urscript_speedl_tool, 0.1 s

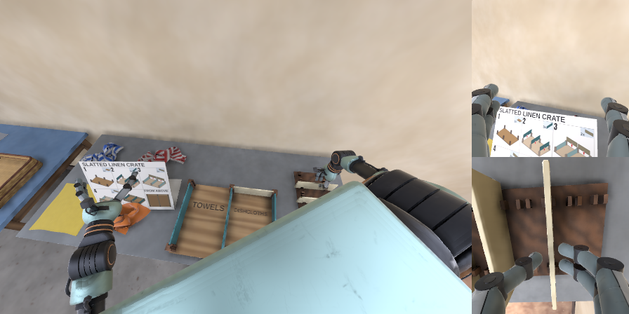R 470 799 390, 0 100 0, 10 0 99, 20, tips 0 -19 146, 12 18 147, -12 19 147. L -421 468 237, -32 5 95, 94 17 31, 126, tips 0 75 145, 12 -74 147, -12 -74 147. Base. Head -25 55. Camera 903, 0 82 57, 100 0 0

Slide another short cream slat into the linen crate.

speedl(in_tool([0.009, 0.005, 0.055, 0.00, 0.00, 0.00]), a=5) # right
rq_move(214) # right
set_thumb([0.000, 0.000, 0.000]) # right
set_index([0.000, 0.000, 0.000]) # right
set_middle([0.000, 0.000, 0.000]) # right
speedl(in_tool([0.000, 0.000, 0.000, 0.00, 0.00, 0.00]), a=5) # left
rq_move(0) # left
set_thumb([0.000, 0.000, 0.000]) # left
set_index([0.000, 0.000, 0.000]) # left
set_middle([0.000, 0.000, 0.000]) # left
set_base([0.000, 0.000, 0.00])
set_head([0.00, 0.00])
